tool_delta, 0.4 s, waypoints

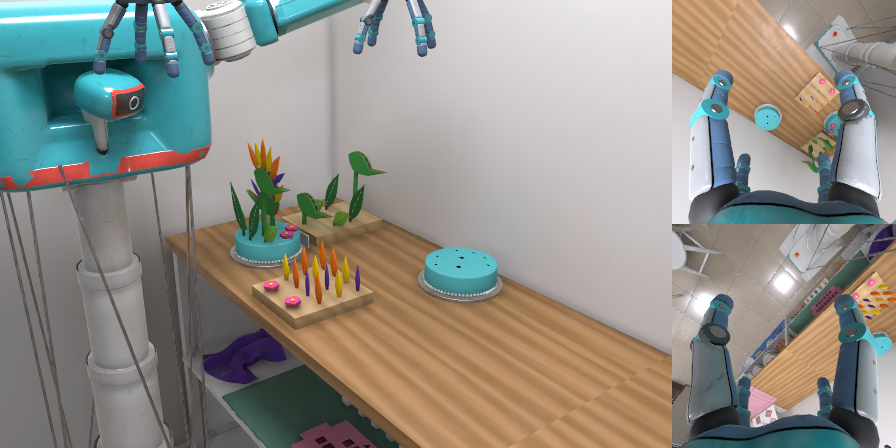R -239 134 920, 0 100 0, 86 0 50, 126, tips 0 -73 123, 72 0 123, 0 72 123, -72 0 123. L 98 144 1161, -1 100 0, -87 -1 -50, 126, tips 0 73 123, 73 0 123, 0 -73 123, -73 0 123. Base. Camera 738, 0 37 93, 100 1 0

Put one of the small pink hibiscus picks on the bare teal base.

R500499500t500500500 L500501500501500499500 B429498521
